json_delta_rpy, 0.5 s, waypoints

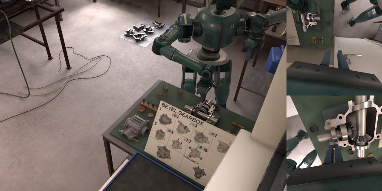R 484 -133 992, -1 0 -100, 81 -59 -1, 6. L 448 81 1260, 0 -1 -100, -70 71 -1, 22. Base. Camera 1663 -472 2157, -72 0 -69, 1 100 -1

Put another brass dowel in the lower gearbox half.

{"right": {"position": {"x": -0.1, "y": 0.1, "z": -12.2}, "grip": 0.00}, "left": {"position": {"x": -0.1, "y": 0.0, "z": 0.0}}, "base": {"forward": -0.1, "left": 0.0, "turn_left": 0.0}}
